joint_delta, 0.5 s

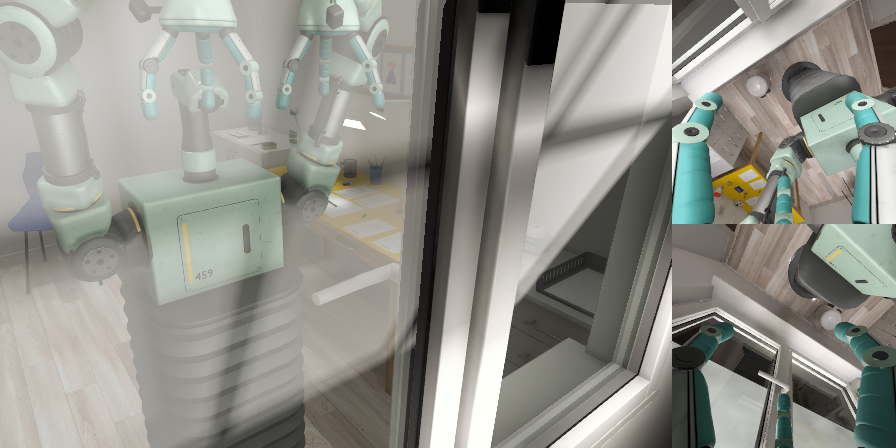R joints 169 8 -126 63 -90 160 61, 305 -90 1563, 4 -5 -100, -6 100 -5, 124, tips 0 -70 147, 61 35 147, -61 35 147. L joints 166 17 -116 69 -97 164 -111, 291 118 1556, 0 0 -100, 0 -100 0, 142, tips 0 82 147, 71 -41 147, -71 -41 147. Torso joints 468. Camera 943 -344 1678, -74 54 -39, 59 81 1

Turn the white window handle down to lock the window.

R488508596606480334550465t500513500i482489500m518489500 L499499500498500500499500
